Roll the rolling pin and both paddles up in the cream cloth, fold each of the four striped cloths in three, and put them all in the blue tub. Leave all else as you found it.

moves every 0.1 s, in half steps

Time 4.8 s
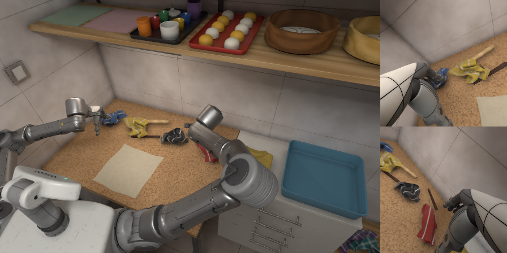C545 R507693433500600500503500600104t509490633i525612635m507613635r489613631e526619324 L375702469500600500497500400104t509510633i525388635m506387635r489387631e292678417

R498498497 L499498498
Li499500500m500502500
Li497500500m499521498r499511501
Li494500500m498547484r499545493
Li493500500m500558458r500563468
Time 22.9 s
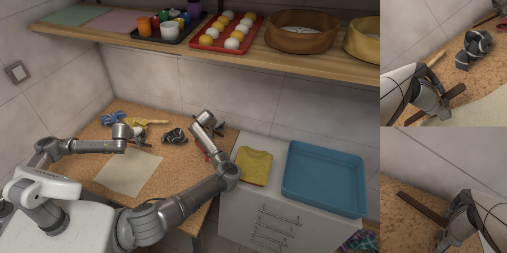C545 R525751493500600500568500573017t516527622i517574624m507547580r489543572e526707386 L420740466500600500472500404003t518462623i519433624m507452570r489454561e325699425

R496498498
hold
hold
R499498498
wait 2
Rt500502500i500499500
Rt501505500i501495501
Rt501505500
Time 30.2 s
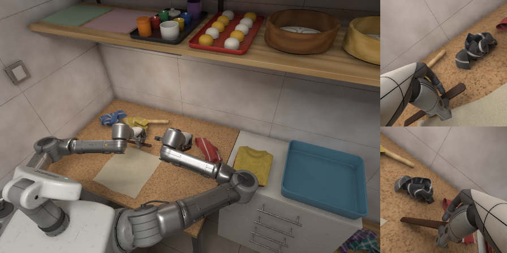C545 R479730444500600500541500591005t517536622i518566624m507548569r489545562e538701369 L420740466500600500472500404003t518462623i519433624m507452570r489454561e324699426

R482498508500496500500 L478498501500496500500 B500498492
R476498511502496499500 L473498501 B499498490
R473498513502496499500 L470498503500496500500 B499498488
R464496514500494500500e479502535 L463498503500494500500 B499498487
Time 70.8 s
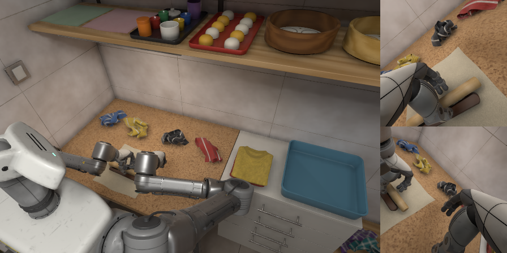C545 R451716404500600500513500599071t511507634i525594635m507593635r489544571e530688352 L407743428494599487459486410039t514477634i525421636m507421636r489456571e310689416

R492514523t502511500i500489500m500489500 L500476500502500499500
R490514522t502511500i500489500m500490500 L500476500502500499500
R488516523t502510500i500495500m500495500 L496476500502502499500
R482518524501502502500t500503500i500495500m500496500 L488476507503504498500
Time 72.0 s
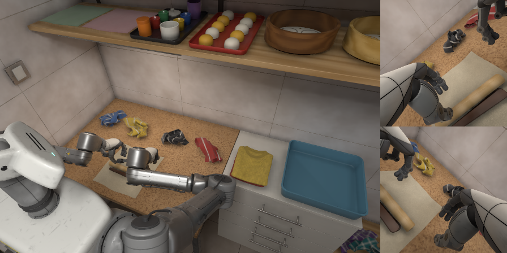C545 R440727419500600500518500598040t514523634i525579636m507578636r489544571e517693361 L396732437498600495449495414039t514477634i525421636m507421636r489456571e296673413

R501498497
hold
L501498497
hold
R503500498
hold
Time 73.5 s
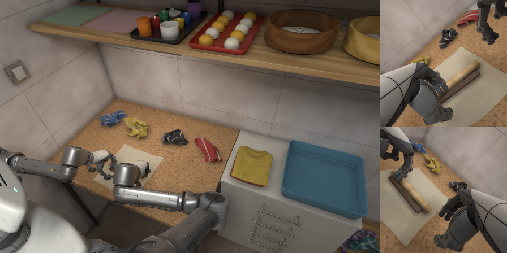C545 R430726397500600500517500598040t514523634i525579636m507579635r489544571e508693341 L386731416498600496450495414039t514477634i525421636m507421636r489456571e286673392

B472500501
hold
hold
hold
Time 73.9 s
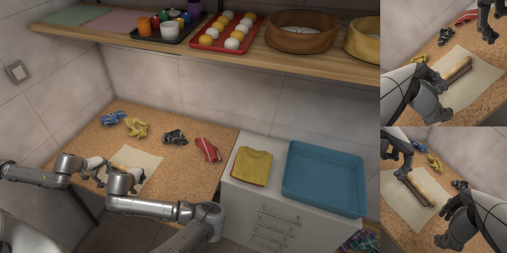C545 R427727392500600500517500598040t514523634i525579636m507579635r489544571e505692334 L383732410498600496450495414039t514477634i525421636m507421636r489456571e283673385

hold
hold
hold
hold
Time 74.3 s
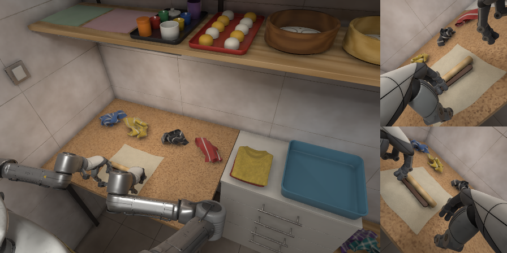C545 R428727392500600500517500599040t514523634i525579636m507579635r489544571e505693334 L384732410498600496450495414039t514477634i525421636m507421636r489456571e283673385

hold
hold
hold
R488506502 L494502501502502499500
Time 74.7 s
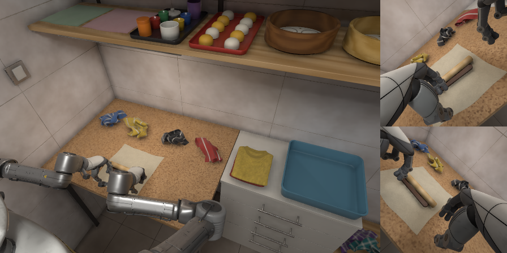C545 R428727392500600500517500599040t514523634i525579636m507579635r489544571e505693334 L384732410498600496450495414039t514477634i525421636m507421636r489456571e283673385

R473518513502502499500 L487508510503506498500
R459528521502504499500 L478516517505508497500
R452534525504506500500 L475520521507508496500
R450538526504506500500 L475522521507508496500
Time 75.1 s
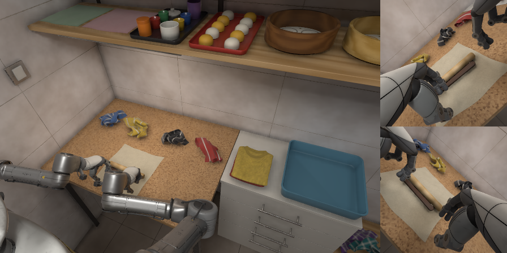C545 R421731395500600500519500598040t514523634i525579636m507579635r489544571e497696337 L380735413499600498446498416039t514477634i525421636m507421636r489456571e279671382

R454540524504506500500e450514517 L477524520507510496500
R462538519 L481526515505508497500
R472534516 L488526511
R482532508 L494526506502502499500
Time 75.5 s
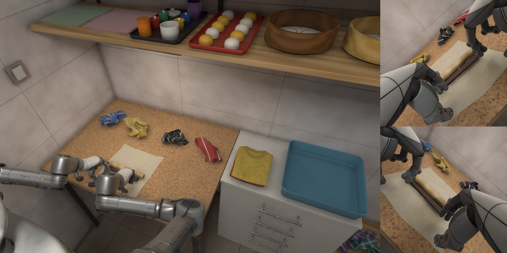C545 R412741401501600502522498597040t514523634i525579636m507579635r489544571e488699340 L376741418501600502441502419039t514477634i525421636m507421636r489456571e276671378

R491528505 L497526502
R494524501 L498524497
R497520499 L499520498
R497516499 L499514498
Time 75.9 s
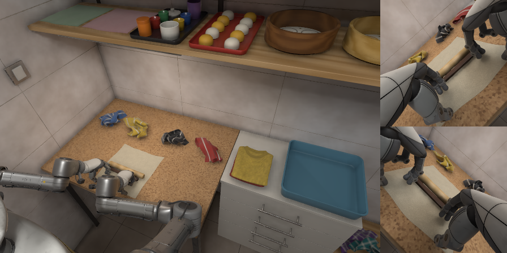C545 R410746402501600502522497597040t514523634i525579636m507579635r489544571e485701339 L375746419501600502441503419039t514477634i525421636m507421636r489456571e276674377

R499510498 L501510497
R501504497 L501506497
hold
hold
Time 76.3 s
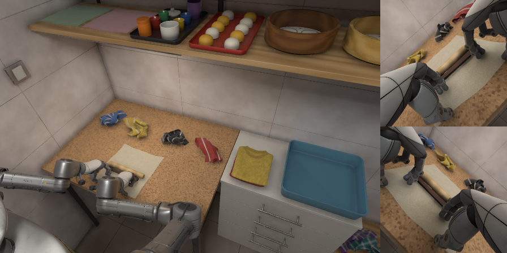C545 R410748402501600503522497597040t514523634i525579636m507579635r489544571e485702339 L375748419501600502441503419039t514477634i525421636m507421636r489456571e276675376

hold
L502498499
R502502499 L502500499
R502504499 L501504497
R501504497 L501504497
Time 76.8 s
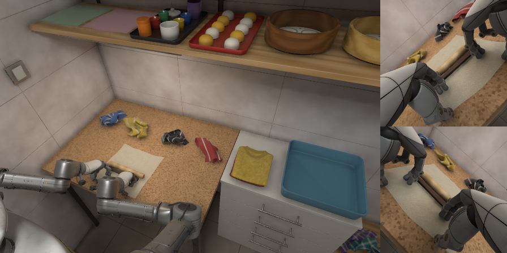C545 R410748402501600503522497597040t514523634i525579636m507579635r489544571e485702339 L375748419501600502441503419039t514477634i525421636m507421636r489456571e276676376

L501504497
R501504497 L501506497
hold
L501504497
Lt500501501
Rt500499501
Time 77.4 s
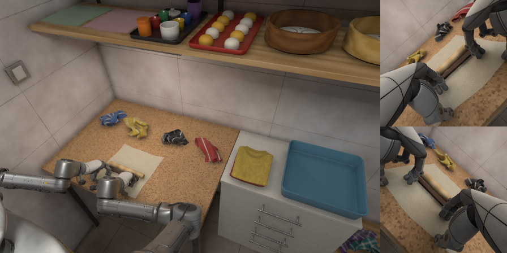C545 R410749402500600502522498597039t514523634i525579636m507579635r489544571e485702339 L375748419501600502441502419039t514477634i525421636m507421636r489456571e276676377

Lt500501501
hold
Lt500502500
R500504500500502500500t500498500
R500504500498502501500 L502504499497500502500
R499502498496500500500
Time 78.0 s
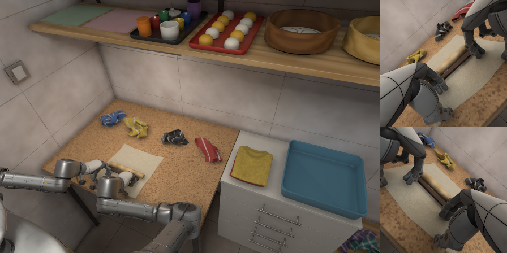C545 R410748402500600502523498597040t514523634i525579636m507579635r489544571e485702339 L375749419501600502441502419039t514477634i525421636m507421636r489456571e277675377

R501502497 L501504497
R501502497500500500500
Rt500501500i500499499
hold
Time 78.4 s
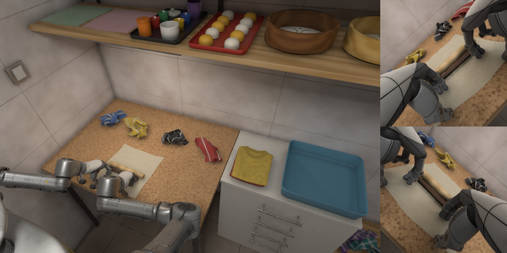C545 R410749402500600500523500597040t514522634i525578635m507579635r489544571e485702339 L375749419500600501441501419039t514477634i525421636m507422635r489456571e277675377

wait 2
Rt501504500i500498501m500497500 L501504497t500497500i500504500m500504500
R500504500t501505500i500497501m500495500 L503504501t501495500i500505500m500505500
R502504503i500496500 L504504502i500506500m500505500
R502504503t501505500i500494500m500495500 L504504502t501494500i500506500m500505500
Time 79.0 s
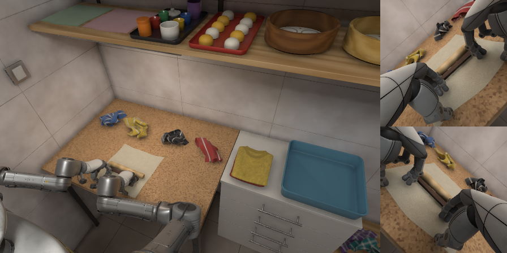C545 R410749403500600500523500597034t514524634i525575635m507574635r489544571e485702339 L376749419500600501441501419034t514476634i525424636m507426635r489456571e277675378

R502504503t501506500m500495500 L504504502t501494500i500507500m500505500
R503504505i500495500m500495500 L504504502t501495500i500507500m500505500
R502504503t501507500i500494500m500495500 L504506502t501494500i500508499m500505500
R503504505t501508499i500494499m500495500 L504506502t501494500i500508499m500505500
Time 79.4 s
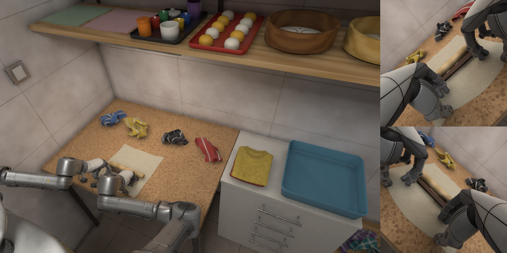C545 R410748404500600500523500597028t514525635i525570636m507568635r489544571e484701339 L376748420501600501441501419023t515472635i526431636m507433636r489456571e278676378

R503504505t502510499i500494500m500495500 L503506501t501494500i500508499m500505500
R503504505t502510499i500494500m500495500 L505506504t501493500i500505500m500505500
R504502507m500495500 L506506506t502491499i500505500m500505500
R504504507t502509499i500494500m500495500 L506506506t502489499i500505500m500505500
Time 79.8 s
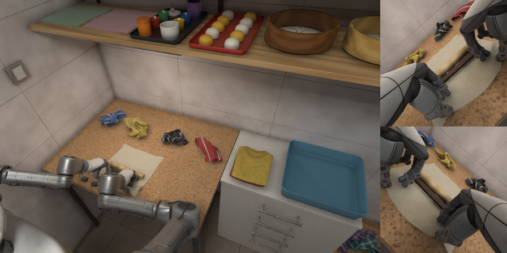C545 R410748405500600500523500597016t515531635i525563636m507562635r489544571e484701340 L377748421500600500441500419018t515473636i526438636m507438636r489456571e279675379

R503504505t501508500i500494500m500495500 L505506504t502487499i500505500m500506500
R503504505i500494500m500495500 L506504506t502486499i500505500m500506500
R503504505t501508500i500493500m500495500 Lt503484498i500506500m500506500
R502506503t502511499i500493499m500495500 Lt503485498i500506499m500506499
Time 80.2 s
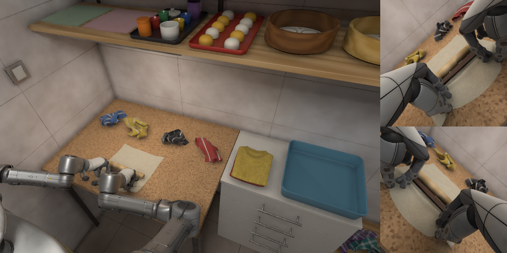C545 R411748406500600500523500597007t515532636i526555636m507555636r489544571e484701340 L377748422500600500441500419003t516465636i526445636m507446636r489456571e279676380

Rt502513499m500495500 Lt503486498
R502506499t503515498 Lt502488498
Rt503515498 Lt502490499
R503504501t502518495i499496499m499495498r500500499 Lt502489497i499501500m500503499
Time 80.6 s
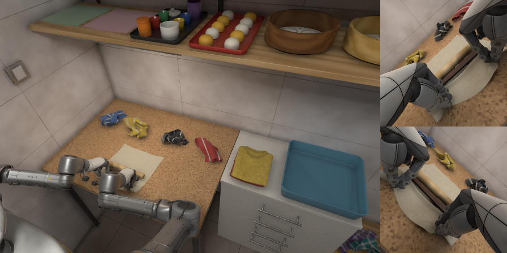C545 R411748406500600500523500597000t517540637i526551635m507552636r489544571e484701340 L378748422500600500441500419000t517460637i526448635m507449635r489456571e279676380

Rt503527490i497492496m499491494r500500497 Lt503479493i498506498m499507497r500500497
Rt504532486i495487494m498487492 Lt504469487i496511495m498511493
Rt504530487m498490494r500500497 Lt504469487i496513495m498511493r500500497
Rt504530487r500500497 L502504499t503471487r500500497
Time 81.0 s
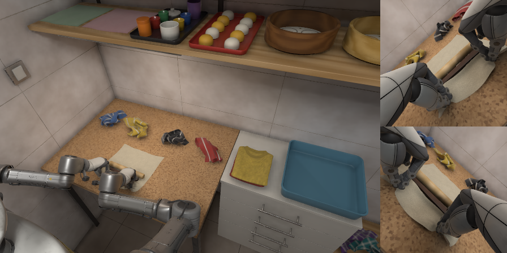C545 R411748407500600500523500597000t517543636i520552635m507547633r489544568e484701340 L378749422500600500441500419000t518454635i528449635m507453633r489456568e279676380

Rt504531486i501486494r500500497 Lt503473488r500500497
Rt504531486r500500497 Lt503473488i494510496r500500497
Rt504531486r500501497 Lt503473488r500499497
Rt504532487r500501497 Lt503473488r500499497
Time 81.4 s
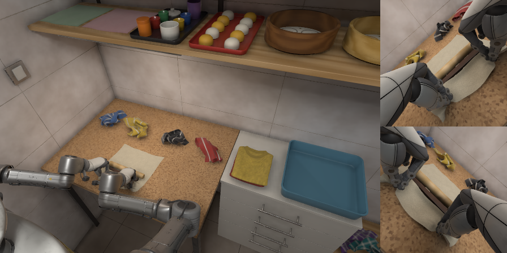C545 R411748407500600500523500597000t517542636i519552634m507546633r489544564e484701340 L378749422500600500441500419000t518454635i528449635m507453633r489456564e279676380

Rt504532487r500501497 L502502499t503473488r500499497
R501498497t504532487 L502498499t503473488i494511495r500499497
R501494497t504532486r500501498 L502494499t503473488
R501488497t504532486 L501488497t503474488r500499498
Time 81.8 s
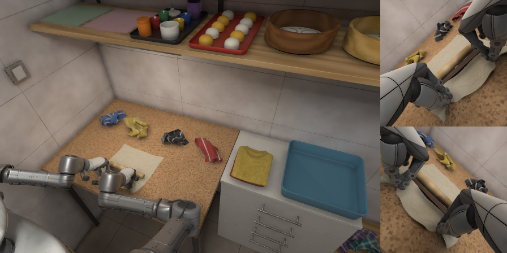C545 R411748407500600500523500597000t517542636i519551634m507546633r489546561e484701340 L378748422500600500441500419000t518453635i527447635m507453633r489454561e279676380

R500482496t504532487r500501499 L500482496t503474488r500499499
R500480496t504532487 L500480496t503474488
R501484497t504532487 L501484497t503474488
R501488497t504532487 L502488499t503474488
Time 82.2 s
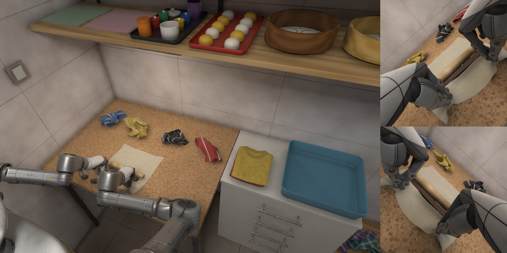C545 R411745406500600500523500597000t517542636i519551634m507546633r489546560e485700341 L378745422500600500441501419000t518453634i527447635m507453633r489454560e279674380

R501492497t504532487 L502492499t503474488
Rt501504498i506503501m500509502r500500501 Lt500501500i499498500m500492502r500500502
Rr500498505 L501496497r500502505
Rr500498507 Lt500502500i499498500m499493502r500502507
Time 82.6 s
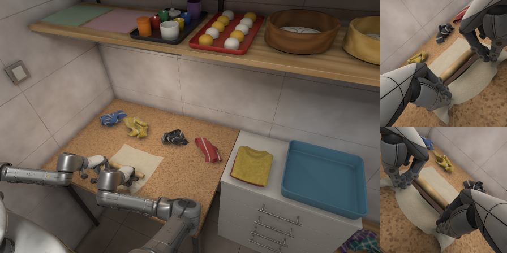C545 R411744406500600500523500597000t517544635i525555636m506552634r489545563e485700341 L378744422500600501441501419000t518453634i527444636m507449633r489455563e279673380

Rt501513496i500495498m500499500r500499504 Lt500499499i499501499m499496502r500502507
Rt501512496i499495498m500497499r500501497 Lt500498499i499502499
Rt501506498i500498499m500499500r500501497 Lt501497498i499503499m500498501r500500501
Rt500503499m500501500r500500499 Lt501497499r500500498
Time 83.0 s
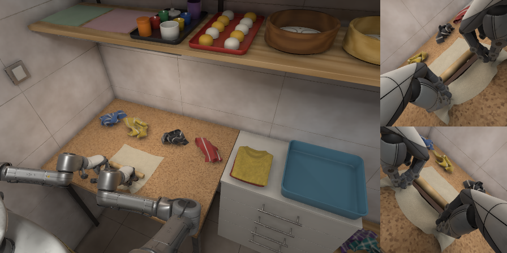C545 R411744406500600500523500597000t518545634i526555636m507553634r489545563e485700341 L378744422500600500441501419000t518453634i526444636m506447634r489456568e279673380

Rt500504499r500499503
Rt500505499 Lr500500498
Rm500499500 Lr500499499
Rm500499500r500500501 Lr500499499
Rt500504499r500500501 Lm501500500
Rt500503499m500500501r500500502
Rm500500501
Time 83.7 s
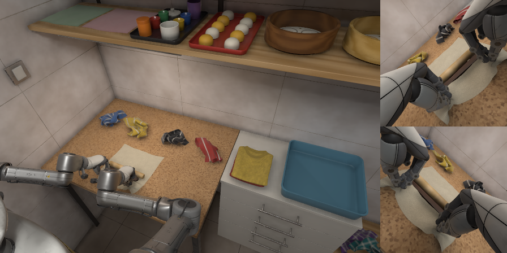C545 R411744406500600500523500597000t518545635i526556636m507554635r489544567e485700341 L378744422500600500441501419000t518453634i526444636m507447634r489455566e279673380

Rm500500499r500500502 Li500502499
Rm500500499
Rr500499501 Lt500498499
Rt500504498
Li499502500
Rm500499500 Lm499500501
Rt501505499i499497499r500501498
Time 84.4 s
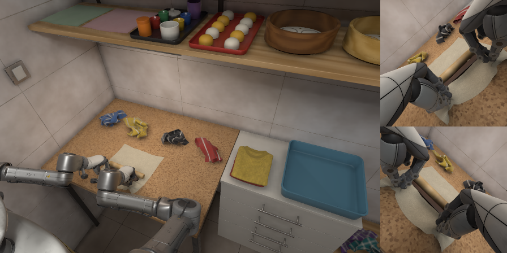C545 R411744406500600500523500597000t518545634i526556635m507554634r489543569e485700341 L378744422500600500441501419000t518454634i527444636m506447634r489455566e279673380

R502496496t500503499i499499499m500501500r500501499 L498498497t500500499i500499500m500497501
R503494494500502500500t498492500i501509501m500512501r500500501 L495494496498498501500t498511500i501489501m501487501r500501502
R503494489t497479500i501519501m501521501r500499503 L493492495498496501500t496523500i501480501m501474502r500501505
R504492486498504501500t496476500i500519501m500523501r500499503 L491490496498494501500t496525500i500478500m500481500r500501505
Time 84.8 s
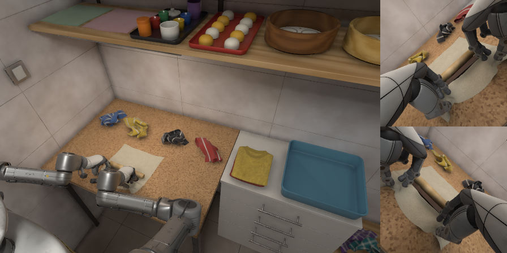C545 R411743405500600500524500597020t516533635i527568636m507569635r489543570e485700341 L377743422500600500442500418023t515469634i528430637m507429636r489456569e278672380

R507492484498506501500i499517499m500516500r500500502 L486492496499494503500i499484499m500485500
R509494483498506501500i499509499 L485492494499494503500t499507500
R508496482498506501500 L484494493498494501500i499497499m500496500
R507496484498508501500 L484494495498492501500
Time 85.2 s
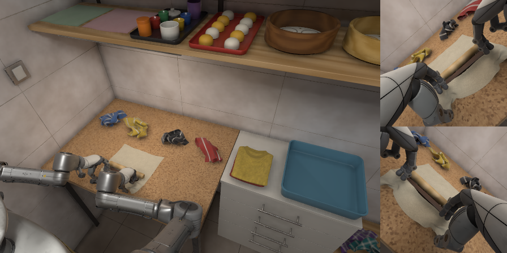C545 R413742402499600499528502596044t514521634i526580635m507580635r489543571e486701339 L373742421499600498446498416045t514480634i526419635m507420636r489456571e276671379

R508496486499508498500 L485496497500492500500t500499500
R508498486499508498500 L485498497500492500500i499501500
R508500486500508500500 L485500497500492500500
R507502489498508501500e502502499 L486502499499492503500i500501500
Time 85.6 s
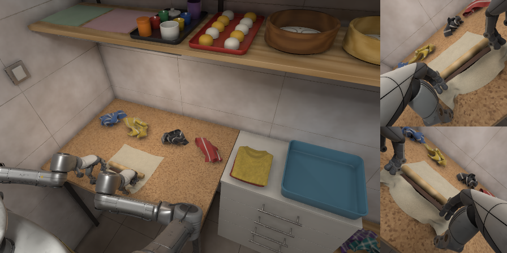C545 R414742400499600498533502594044t514520634i526581635m507580635r489543571e485702338 L370742421499600498451498413044t514480634i525419635m507419636r489456571e274670377

R507504492498506501500 L489504497499494503500
R506504494500504500500 L492504498500496500500
R504504495500504500500 L495502498500496500500
hold
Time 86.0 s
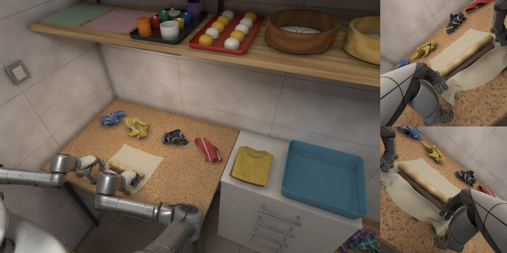C545 R415743399499600498537503593044t514520634i526581635m507580635r489543571e486703337 L368743421499600497454497411044t514480634i526420635m507419636r489456571e274670377

hold
hold
R501500497 L501502497
R501504497 L501504497
R501510497 L501510497
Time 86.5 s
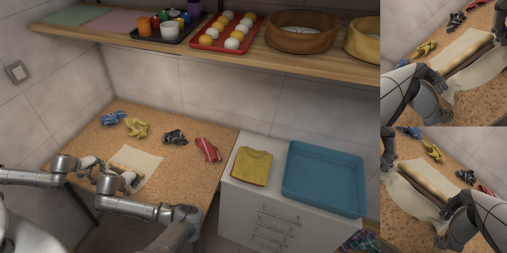C545 R415744399499600497537503593044t514520634i526581635m507580635r489543571e486703337 L368744421498600497454497411044t514480634i526420635m507419636r489456571e274670377

R501512497 L501512497
R501514497 L501514497502502499500
R501514497502500499500 L501514497
R501510497 L501512497
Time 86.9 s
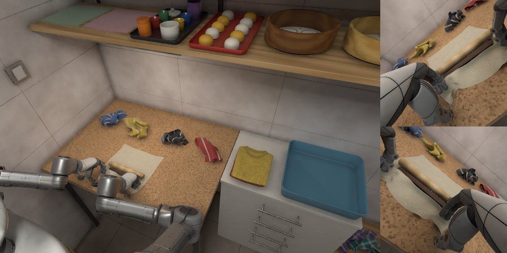C545 R415748399499600498537502593044t514520634i526581635m507580635r489543571e485704336 L368748421499600498453498412044t514480634i526420635m507419636r489456571e274673376

R501506497 L501506497
hold
hold
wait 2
L502500499
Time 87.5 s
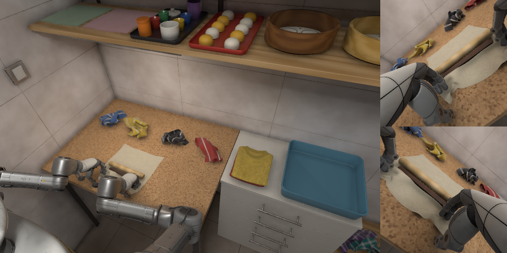C545 R415748399499600498537502593044t514520634i526581635m507580635r489543571e485705336 L368748421499600498453498412044t514480634i526420635m507419636r489456571e274673375

R501500497 L502504499
R501502497 L501504497
L500506496
Li500499500
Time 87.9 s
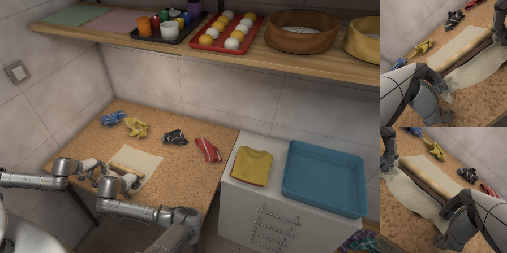C545 R415748399499600498537502593044t514520634i526581635m507581635r489543571e485705336 L368749421499600499453499412043t514480634i526420635m506420635r489456571e274674375

hold
Lm501498500
hold
Li500498501m501498501
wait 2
R500502500t501505500i500497500m500497500 L501506497t500497500i500502500m500502500
R502502503t501506500i500495500m500495500 L503506501t501496500i500505500m500505500
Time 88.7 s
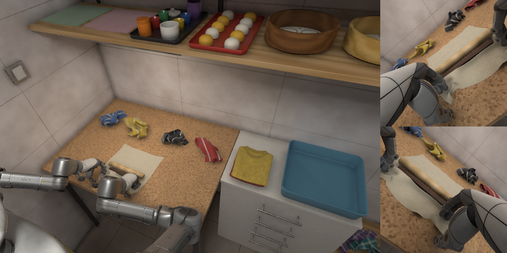C545 R415748399500600498537502593041t514523634i525579635m507579635r489543571e485705336 L368749422499600499453499411041t514478634i526421635m507421635r489456571e274674375

R502502503t501506500 L504506502
R502502503t501505500i500495500m500495500 L504506502t500497500i500504500m500505500
R502502503t501504500i500495500m500495500 L503506501t500497500i500504500m500505500
R502502503t501504500i500495500m500495500 L501506502i500504500m500504500
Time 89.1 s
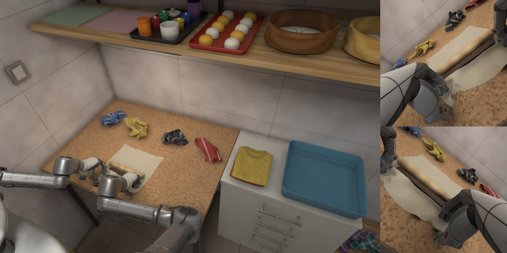C545 R416748400500600498537502593029t515529634i525574635m507574635r489543571e485705336 L369749423499600499453499412031t515474634i525427635m507427635r489456571e275675376

R504502502t501504500i500495500m500495500 L501506502t500497500m500505500
R504502502t501504500i500495500m500495500 L503506501t500497500i500503500m500505500
R502504503i500495500m500495500 L503506501t500497500i500503500m500504500
R502504503t501504500i500495500m500495500 L503506501t501497501i500503501m500504501
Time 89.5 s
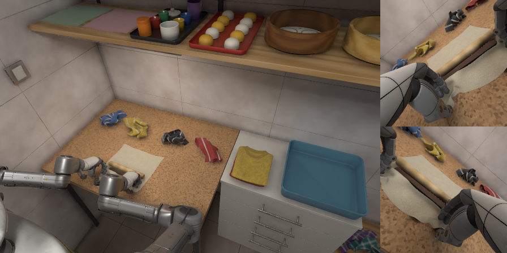C545 R416748402500600499537502593019t516533634i525569635m507568635r489543571e485704336 L370749424499600499453499412023t515471634i525432635m507431635r489456571e276675377

R502502503i500495500m500495500 L503506501t501497501i500502501m500504501
R502504503t501504500i500495500m500495500 L501506502t501496500i500503500m500504500
R502504503t501504500i500495500m500495500 L501506502t501494500i500504500m500505500
R502504503t501504500i500495500m500495500 L502506503t501493499m500505500
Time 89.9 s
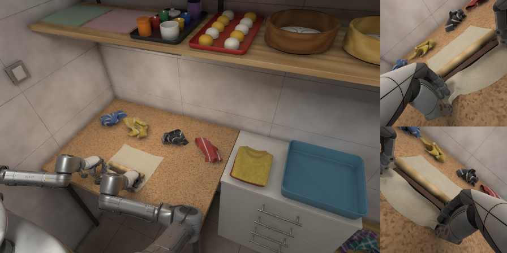C545 R416748403499600499537502593010t516537634i525564636m507563635r489543571e485704337 L370749425499600499453498412018t515470635i525436635m507435635r489456571e276675377

R502504503t501504500i500495500m500495500 L502506503i500503500m500505500
R502504503t501504500i500494500m500495500 L504506502t501493499i500504500m500505500
R501504502t501504500i500495500m500495500 L503506501m500505500
Rt501504500i501494500m500495500 Lt501495500i500503501m500505500
